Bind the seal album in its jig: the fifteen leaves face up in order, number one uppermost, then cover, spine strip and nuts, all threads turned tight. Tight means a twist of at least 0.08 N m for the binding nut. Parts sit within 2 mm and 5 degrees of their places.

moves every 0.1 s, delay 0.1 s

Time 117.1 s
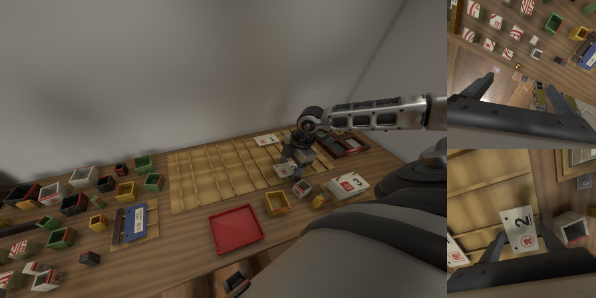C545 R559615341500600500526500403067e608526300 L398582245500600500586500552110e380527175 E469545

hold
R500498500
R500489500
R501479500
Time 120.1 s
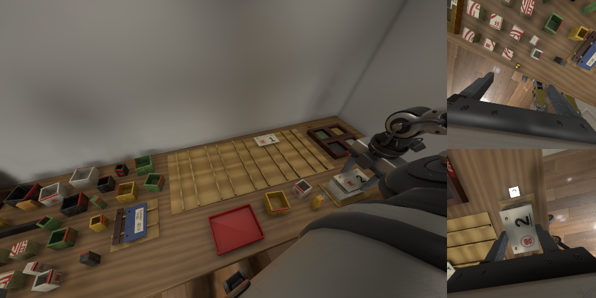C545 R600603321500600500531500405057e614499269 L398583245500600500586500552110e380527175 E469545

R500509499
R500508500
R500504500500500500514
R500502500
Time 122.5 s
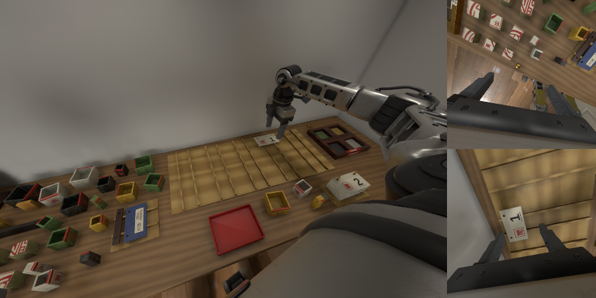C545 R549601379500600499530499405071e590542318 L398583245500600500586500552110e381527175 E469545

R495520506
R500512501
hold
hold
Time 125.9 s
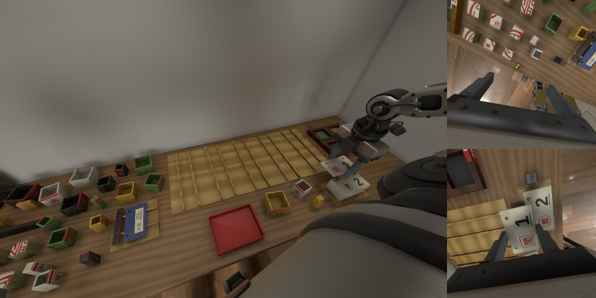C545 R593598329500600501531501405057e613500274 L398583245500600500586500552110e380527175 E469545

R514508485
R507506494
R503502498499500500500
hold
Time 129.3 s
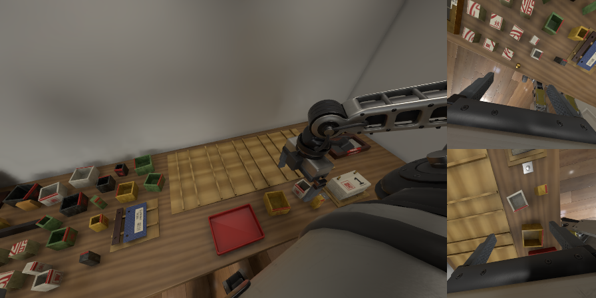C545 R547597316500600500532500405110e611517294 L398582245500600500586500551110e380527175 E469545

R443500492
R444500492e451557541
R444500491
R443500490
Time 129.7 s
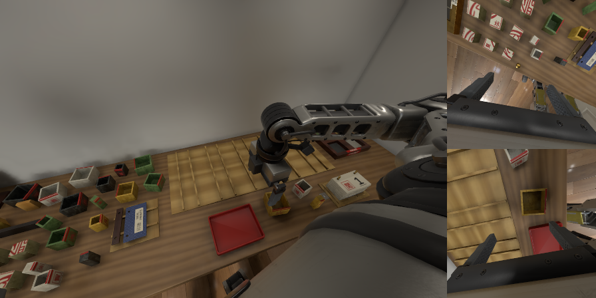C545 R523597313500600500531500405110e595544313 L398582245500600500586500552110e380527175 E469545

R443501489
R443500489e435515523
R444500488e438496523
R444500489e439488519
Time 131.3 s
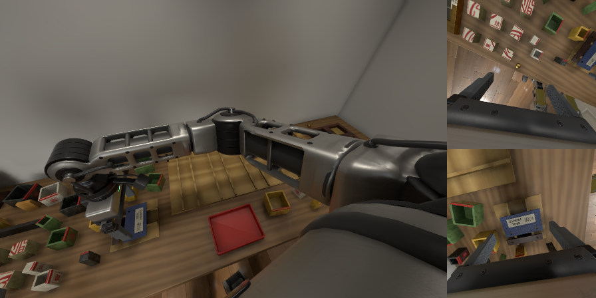C545 R435604295501600500531500405110e503552317 L398582245500600500586500551110e381527175 E469545

hold
hold
hold
R501509499500499500500
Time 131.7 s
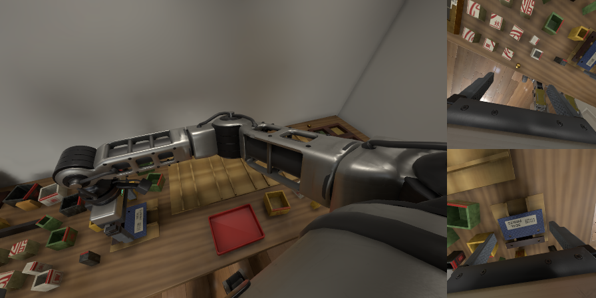C545 R435608295500600500531500405110e504553317 L398582245500600500586500552110e380527175 E469545

R502518499
R501518499500499500500
R500512500
R500506500
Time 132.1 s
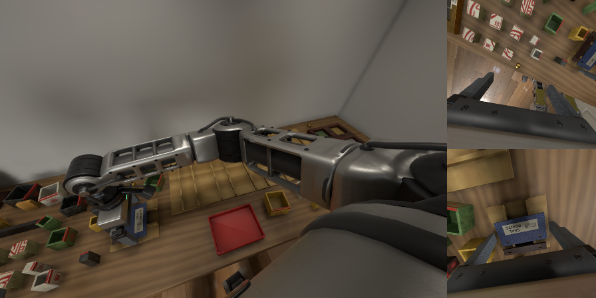C545 R436614294500600500533500405110e504556316 L398582245500600500586500552110e380527175 E469545

hold
R500500500
R500500500500500500486
hold
hold
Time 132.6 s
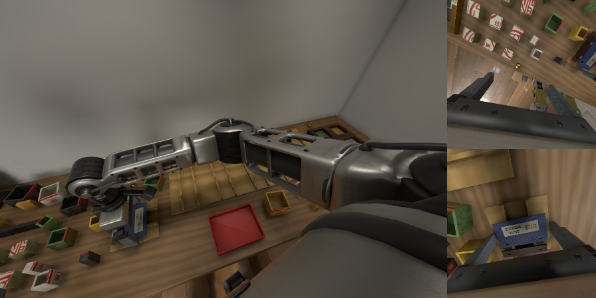C545 R436615294500600500533500405109e504556316 L398582245500600500586500552110e380527175 E469545

hold
R500498500
R500488500
R502475500
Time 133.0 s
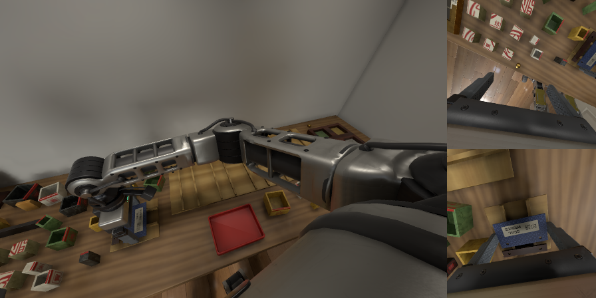C545 R436614294500600500533500406099e504556316 L398582245500600500586500552110e380527175 E469545

R510464503500501500500
R520459508500502500500
R534470513500505500500
R546486516500508500500e542502520
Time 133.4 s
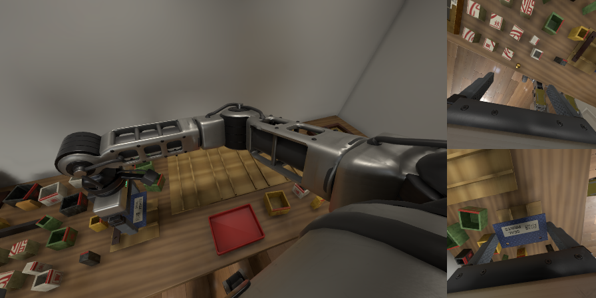C545 R442599297499600500531500405099e508551321 L398582245500600500586500551110e381527175 E469545

R552496517500510499500
R553500517499511499500
R553501517499512499500
R553501517500513499500
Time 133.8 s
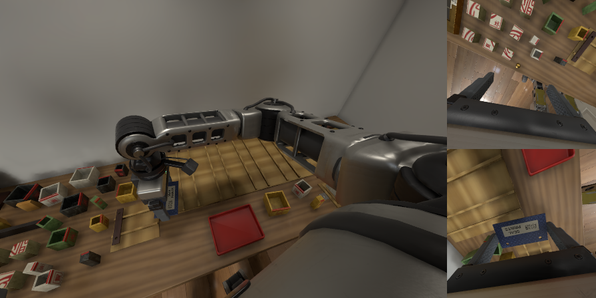C545 R463597304499600500516500401099e528552329 L398583245500600500586500552110e381527175 E469545

R554501515500514499500
R554501514500515500500
R554500513500516500500
R554500512500516499500
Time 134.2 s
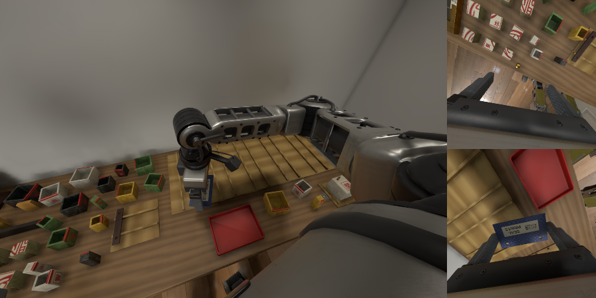C545 R486597310499600500495500400099e552552330 L398583245500600500586500552110e380527175 E469545

R554500510500517499500
R554500509500518499500
R554500508500518500500
R555501507499518500500
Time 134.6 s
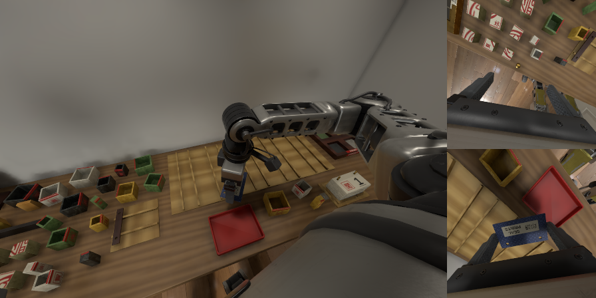C545 R509597314500600500469500405099e578547324 L398583245500600500586500552110e380527175 E469545

R555500505500518500500
R555500503500518499500
R556500502500518499500
R556500501500518500500
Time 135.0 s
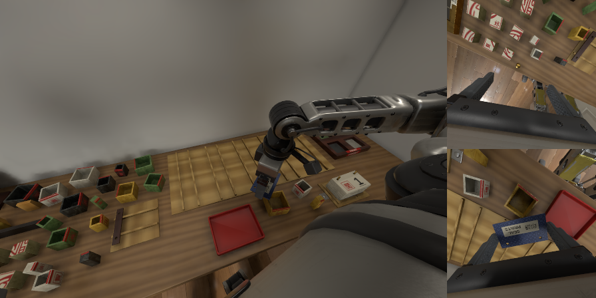C545 R533598316500600500445500416099e601534309 L398583245500600500586500552110e380527175 E469545

R556500499500518500500e527457447
R556500497500518500500e520460445
R555499497500517500500e513464447
R555499495500516499500e507467450
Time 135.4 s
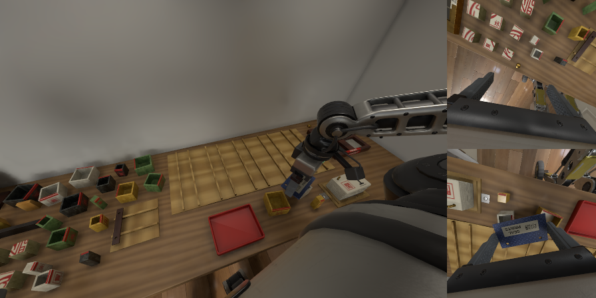C545 R557597315499600500425500434099e614515286 L398582245500600500586500552110e380527175 E469545

R555500494500515499500e502472454
R556500493500514499500
R555500493500513500500
R554500492500512500500
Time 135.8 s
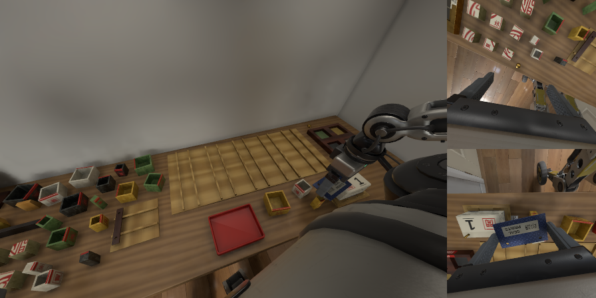C545 R580597313500600500413500452099e615503266 L398582245500600500586500552110e380527175 E469545

R551501492500511499500
R545501493500509499500e498497480
R533503495500507500500
R521505496500505500500
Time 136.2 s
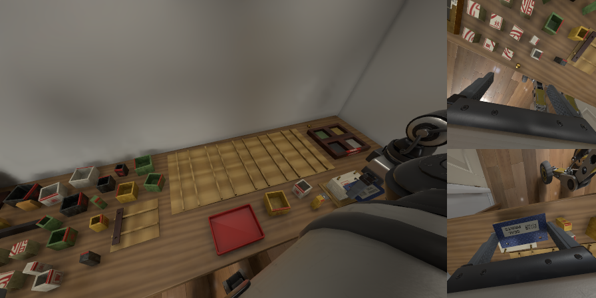C545 R601598310500600500406500465099e613498255 L398582245500600500586500551110e380527175 E469545

R510503498
R503501500
hold
hold
R497501508
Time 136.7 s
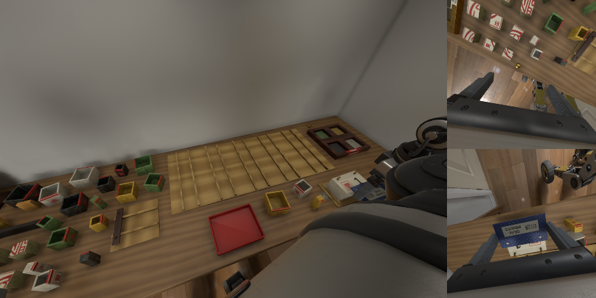C545 R605599309500600500405500468099e614499253 L398583245500600500586500552110e380527175 E469545

R494501516
R492502523
R492503526
R493503522
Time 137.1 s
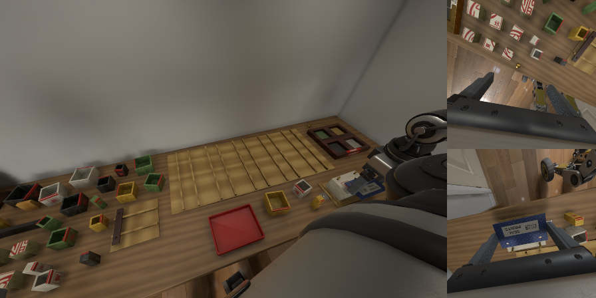C545 R603600315500600500405500468099e615501259 L398583245500600500586500552110e380527175 E469545

R495501515
R497500507
hold
hold
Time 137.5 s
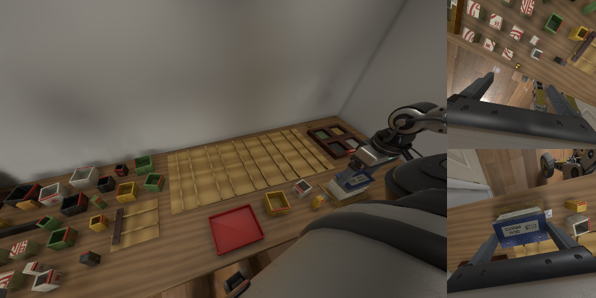C545 R600600322500600500405500468099e615503265 L398583245500600500586500552110e380527175 E469545

R501501500
R501503500
R500505500
R500506500
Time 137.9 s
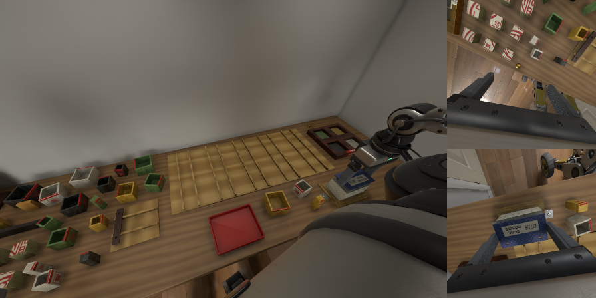C545 R600601322500600500405500468099e615503265 L398583245500600500586500552110e380527175 E469545

R500504500
hold
hold
R499503500
R499505500
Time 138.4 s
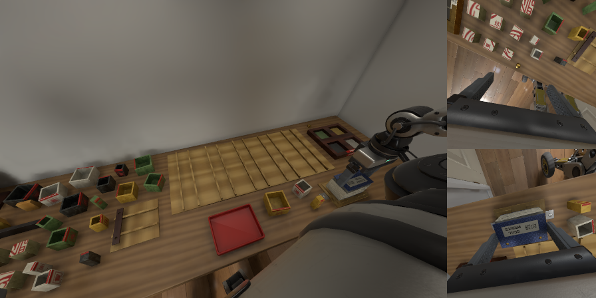C545 R600603322500600500405500468099e616504266 L398583245500600500586500552110e380527175 E469545

R500505500e501505501
R501503500500500500511
hold
hold
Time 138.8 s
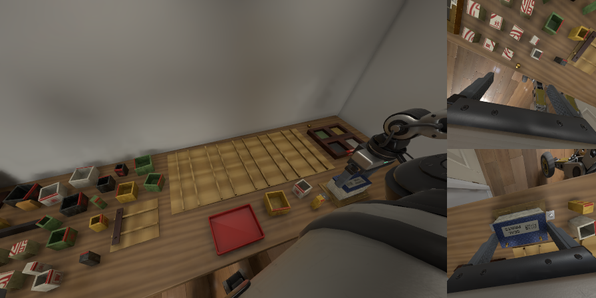C545 R600604322500600500405500468110e616505267 L398582245500600500586500552110e380527175 E469545

hold
R499499500
R495490499
R488481499500498500500
R471482498500493500500
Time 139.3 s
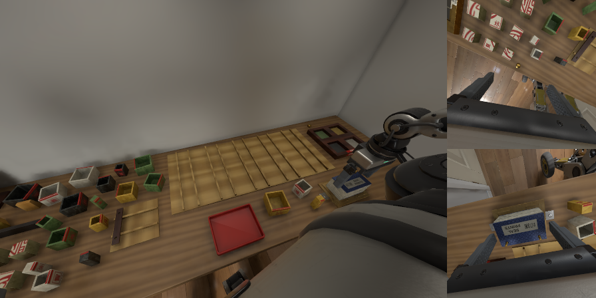C545 R599603321500600500405500468110e616504266 L398582245500600500586500552110e380527175 E469545

R454489496500488500500
R445496496499483500500e501507518
R443499496500480500460e502514523
R443500496500477501460
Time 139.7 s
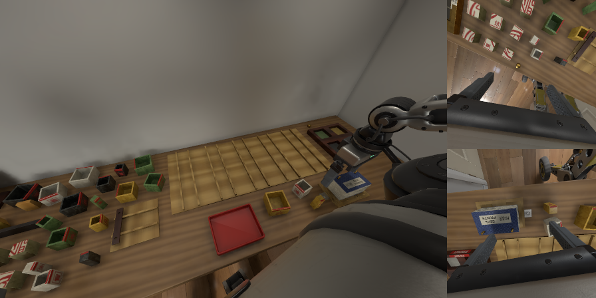C545 R583597320500600500412500453110e615504269 L398582245500600500586500552110e381527175 E469545

R443500495500475501460
R444501494500473500460
R444501494500471500461
R444500494500469500500
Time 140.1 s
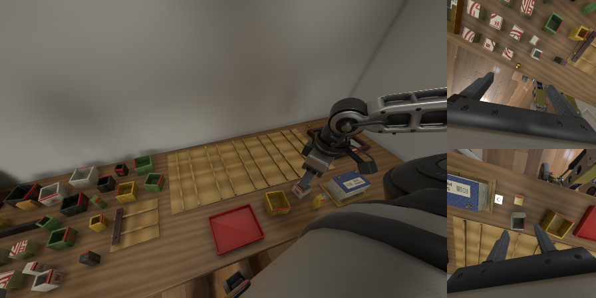C545 R558597318500600500435500424036e614513283 L398582245500600500586500551110e380527175 E469545

R444500493500468500500
R444500492499467500500
R444500492499466500500
R443500492500465501500e451540545
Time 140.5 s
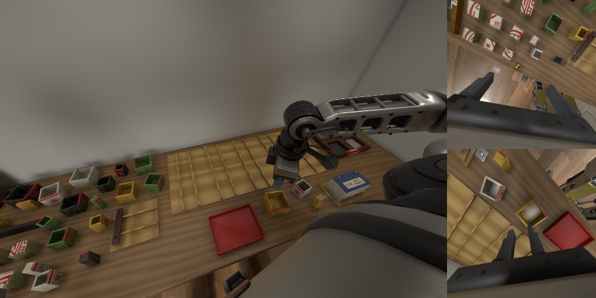C545 R535597315501600500476500403027e605530305 L398582245500600500586500551110e380527175 E469545

R443500491500464501500
R444500491500463500500
R444501489500463500500
R444500488500464501500
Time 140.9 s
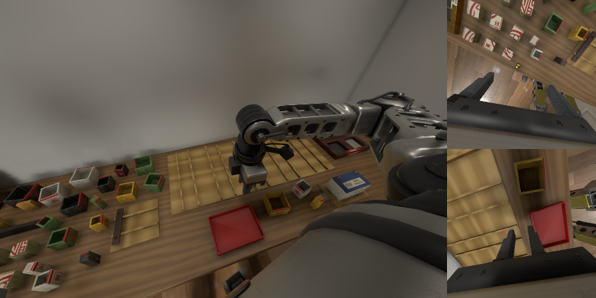C545 R511597312501600500529500404027e582546322 L398583245500600500586500552110e380527175 E469545

R444500488500465501500
R445500488500465500500
R445500487500465500500
R445500486500466501500
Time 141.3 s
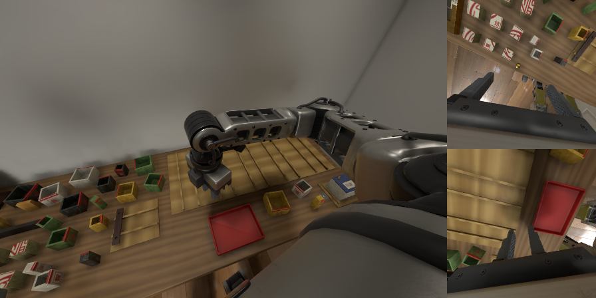C545 R487598307501600500573500432027e554553330 L398583245500600500586500552110e380527175 E469545

R445500486500468501500
R445500486500469501500
R445500485500471500500
R446500484500473500500
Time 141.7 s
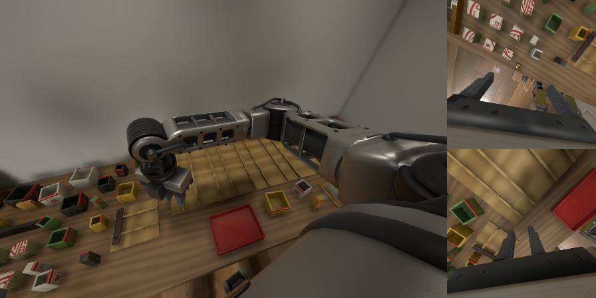C545 R463598301500600500597500474027e529552329 L398583245500600500586500552110e380527175 E469545

R446499484500475501500
R446501485499477501500
R447504485500480501500
R454514487500484501500
